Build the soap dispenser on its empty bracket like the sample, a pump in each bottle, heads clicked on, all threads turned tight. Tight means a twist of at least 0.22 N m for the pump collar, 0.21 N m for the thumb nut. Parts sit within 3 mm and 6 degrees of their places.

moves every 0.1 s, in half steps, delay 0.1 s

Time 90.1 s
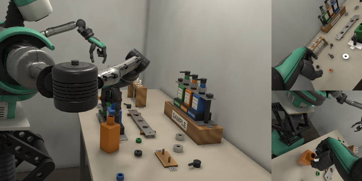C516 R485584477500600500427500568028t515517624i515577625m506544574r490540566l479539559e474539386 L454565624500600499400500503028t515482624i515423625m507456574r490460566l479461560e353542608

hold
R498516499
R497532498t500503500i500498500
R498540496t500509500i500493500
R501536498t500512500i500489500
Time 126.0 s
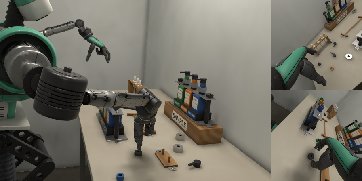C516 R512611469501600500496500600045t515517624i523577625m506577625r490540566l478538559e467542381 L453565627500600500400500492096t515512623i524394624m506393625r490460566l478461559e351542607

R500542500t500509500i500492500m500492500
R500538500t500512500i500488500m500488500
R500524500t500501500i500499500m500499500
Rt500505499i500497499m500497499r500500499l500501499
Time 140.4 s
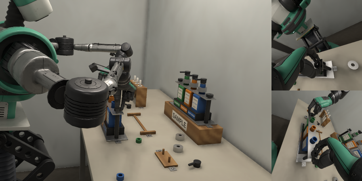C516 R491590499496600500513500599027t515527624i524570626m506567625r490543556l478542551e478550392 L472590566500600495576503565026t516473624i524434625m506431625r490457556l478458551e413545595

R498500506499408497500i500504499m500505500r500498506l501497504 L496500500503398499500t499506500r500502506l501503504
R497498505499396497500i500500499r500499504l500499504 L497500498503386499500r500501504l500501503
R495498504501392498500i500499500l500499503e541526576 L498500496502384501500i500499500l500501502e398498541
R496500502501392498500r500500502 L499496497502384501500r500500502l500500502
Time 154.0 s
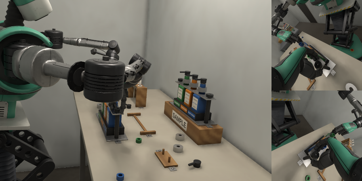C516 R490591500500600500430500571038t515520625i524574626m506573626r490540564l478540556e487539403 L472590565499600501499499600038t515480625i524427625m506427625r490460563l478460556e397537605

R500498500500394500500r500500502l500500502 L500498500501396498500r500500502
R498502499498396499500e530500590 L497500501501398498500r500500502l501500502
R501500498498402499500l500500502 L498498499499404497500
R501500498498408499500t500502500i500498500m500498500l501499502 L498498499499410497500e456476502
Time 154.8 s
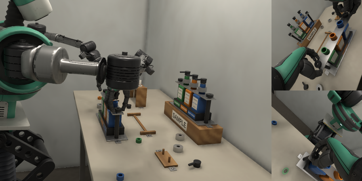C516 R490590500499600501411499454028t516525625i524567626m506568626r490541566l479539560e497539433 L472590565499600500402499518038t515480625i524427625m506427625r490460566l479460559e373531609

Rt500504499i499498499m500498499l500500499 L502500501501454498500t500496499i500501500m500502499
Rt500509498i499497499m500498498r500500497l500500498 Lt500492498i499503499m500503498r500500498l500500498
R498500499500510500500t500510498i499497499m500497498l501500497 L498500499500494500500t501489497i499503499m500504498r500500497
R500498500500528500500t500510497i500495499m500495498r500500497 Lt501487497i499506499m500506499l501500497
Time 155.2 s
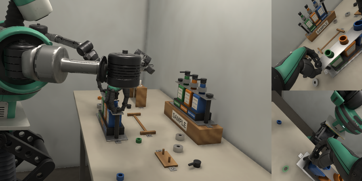C516 R490590500500600500413500451023t516527624i523564625m506565625r490541565l479539559e497538435 L472590565500600500400500491025t515472624i523432625m506432624r490460565l479460558e375532609

R498498499500554500500t500511497r500500497l501500497 L500498500500508500500m500506499r500500497
R498500499500582500500t501511497m500494498r500500497e491502440 L500498500500528500500t501488497i499506499m500507498r500500497l501499498
R497498501500596500500t501512497i499495498r500500497l500500497 L498500499499550502500l500500498
R499498502502594501500t502513497i499495499m500493498r500500497 L498500499499568502500r500500497l500500498
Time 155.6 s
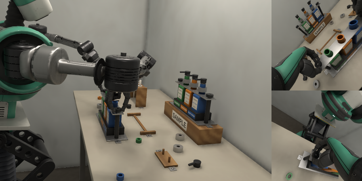C516 R490590500500600499400500504021t515528624i524563625m506565625r490540561l479539555e495539423 L472590565500600500401500511022t516471624i523434625m506433625r490460561l479460555e373533610

R500498500503590499500t502514497l500500498e475498420 L498500499500580500500i500505499l500500498
R500498500501590498500i499494499r500501497l500501498 L499500502500588500500
R500498500500592500500 L499500502500590500500r500499497l500499498
R500500500502596501500 L500500500500594500500
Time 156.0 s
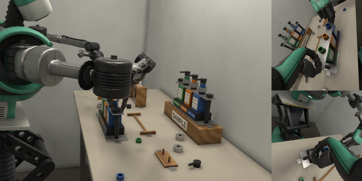C516 R490590500500600499419501559021t515528624i524563625m507565625r490541558l479539553e491539411 L472590565500600501420499560021t517470624i524435625m507433625r490460559l479460553e374534610

R500500500503602499500e454490423 L500500500499600502500
R501498498503602499500r499501499l500501499 L500500500499602502500t498488497r500499499l500499499
R501498498503600499500 L501500498498598499500
R501498498500586500500 L501500498498598499500e586506474
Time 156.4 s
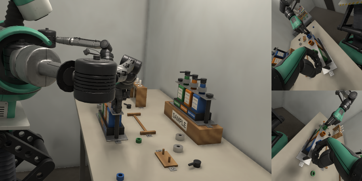C516 R490590500500600500479500598021t516529624i524564626m507566625r490542557l479540552e483538396 L472590566500600500479500598021t516471624i524435625m507433625r490459557l478459552e387537608

R501498498500568500500 L501500498500602500500r499499499
R503498499502544501500 L502500497502604501500
R503498499503520499500 L500500496502602501500e581494455
R501498498501506498500 L500498496502590501500
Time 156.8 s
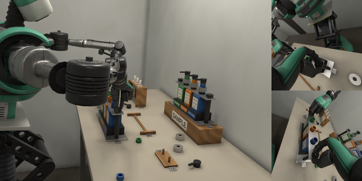C516 R490591500500600501522499598021t516528625i524563626m507565625r490542556l478541551e479538391 L472590565500600499558500582021t516471624i524436625m507434624r490458556l478458551e408539599

L499498497502570501500
L499498497502544501500
L499498497502520501500
hold
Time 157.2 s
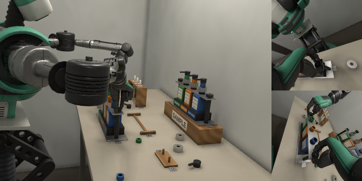C516 R490591500500600501523499597021t516528624i524563626m507565625r490542556l478541551e479538391 L472590565499600499582501557021t517472624i524436625m507434624r490458556l478458551e414538595

hold
Rt501510497i499495498m499494498r500501499l500501500 Lt498490497i500502499m500504499r500499500
Rt500503499i500498499m500498499r500501500 Lt499497499i500501500m500501500
Rt500499500i500501500m500501500r500499500l500499500 Lt500501500i500499500m500499500r500501500
R501498498497496501500t500499500i500501500m500501500r500499500l500499500 L499500497501496498500t500501500m500499500r500501500
R501498498497480501500t500498500i500502500m500502500 L499500497501480498500t500501500i500498500m500498500
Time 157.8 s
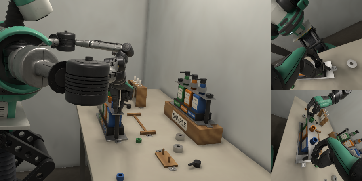C516 R490591500500600501522499597024t516527625i525565626m507567626r490542556l478541551e479538391 L472590565499600499583501556024t517474624i524435625m507433625r490458556l478458551e415538594

R501500498500458500500t500498500i500502500m500502500 L500500500503460499500t499502500i500497500m500497500e478496516
R500500500500434500500t500495500i499506500m500505500r500500501l501500501 L499500502503436499500t499505500i500494500m500494500r500500501l500501501
R498500499499414502500t499494500i499508500m500506500r500500504l501498503e524496530 L499500502501416498500t498506500i500494500r500500502l500500503
R497500501499402502500i499507500m500504500r500501505l501499505 L499500502501404498500t499504500r500501506l501502505
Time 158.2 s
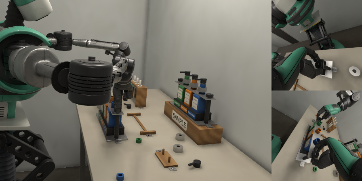C516 R490590499500600500478500597034t516523624i524571626m507572626r490541558l478540552e482538395 L472590565500600501551500586034t516478625i524429625m507428625r490459557l478459552e407538600

R499500502500396500500i500503500r500499506 L499500502501398498500r500501504l500501503e414498542
R499502502500394500500i500499500r500500504l500500502 L497502501498394499500t499500500l501502504
R499500502500394500500l500500502e544504583 L499500502499394497500r500500502
R500498500500394500500r500500502 L499498502501394498500l501501503e409484523
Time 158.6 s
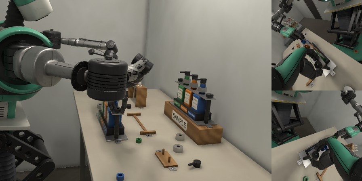C516 R490591500500600500422500563038t515520624i524574626m507573626r490541563l478539556e488539405 L472590565499600500487499599037t515480625i524427625m507427625r490460562l478461557e394538606

R501498498498394499500r500500502 L497498501501396498500r500500502
R501500498498400499500l501500502 L498496499499402497500r500500502
R498502499498406499500r500499501 L497500498499408497500r500500502l500500501
R500500500498418499500t500505500i500494500m500494500r500499501e513496565 L499498497499412497500r500500502
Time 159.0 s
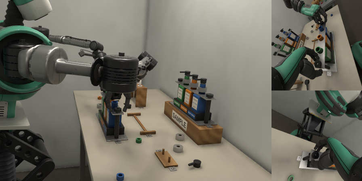C516 R490590500499600501400499493038t515520624i524573626m507573626r490541565l479539558e495539423 L472590565499600500423499564037t515480625i524427625m507427625r490460564l479461559e377535609

R501500498498438499500t500511500l500500501 L501498498501414498500e486484500
R503500499498456499500t500505500i500494500m500494500 L501498498500416500500t500496500i500502501m500502501e503494499
R501498498498476499500t500505500i500494500m500494500 L501496498501428498500t500494500i500507501m500508501
Rt500502499i500498499m500498499 L501498498501446498500i500507500m500510500
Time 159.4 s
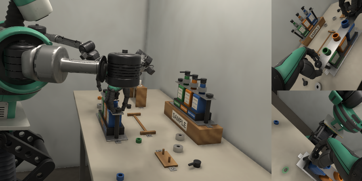C516 R490590500499600500412499452026t515526625i524567626m507567626r490540566l479539559e497538434 L472590565500600500400500509035t515478625i524428626m507428625r490460566l478461560e373533610

Rt500507498i499497499m499497498r500501498l500500498 L500500500500470500500t500495500i500507500m500506500
R500500500501504498500t501513496i499496498m499496497r500500497l501500497 L500500500t500495500i500505499m500500499
R500500500501520498500t501514496m499495498 Lt500498500i500502500m500502499
R497498501500542500500t501513497i500494499m500493498r500500497l501501497 L497500501500504500500t500495499i499503499m499505499
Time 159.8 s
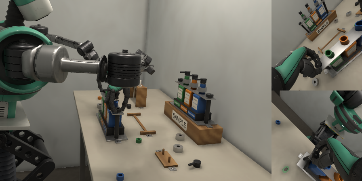C516 R490591500500600500411500454021t515528624i523564625m506566625r490540564l479539557e497538434 L472590565500600500401500490024t515473625i524435626m507433626r490460566l478461560e375533609

R497498501500570500500r500500497 L498500499500520500500t501491497i499505498m499508498r500500497l501500497
R497500501500592500500l500500498e487502428 L498500499500540500500t501491497i499506498
R498500499500598500500r500500497l500500498 L497500501500562500500t501490497i499507498r500500497
R500498500503594499500l500500498 L497500501500580500500t501488497m500507497r500500497l501499497
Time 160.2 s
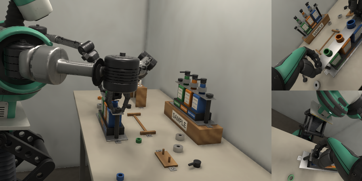C516 R490590500500600499401500515021t515528624i524563625m506565625r490540560l479540554e495539420 L472590565500600501401500517022t516472624i524435625m506435626r490460563l479461557e373534610

R500500500503592499500e471496419 L497500501499588502500t500488497i499508498m500508497
R500500500501592498500r500501498l500501498 L497500501499592502500r500500497
R500498500500594500500 L497500501497594501500r500499497l500500498
R500500500500600500500 L499500502497600501500l500500498
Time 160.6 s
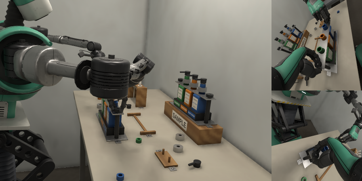C516 R490591500500600500427500568021t515528624i524563625m506566625r490541558l479541552e490538408 L472590565500600501426499568021t516472624i525435625m506435625r490460560l479460554e375535610

R501500498501602498500i498495498r499501499l500501499 L500500500499602502500
R501498498503600499500 L500500500499600502500i498507498r500499498l500499498e581510481
R503498499503592499500 L500500500500598500500
R503498499501574498500i499494498r500501499 L500498500500600500500
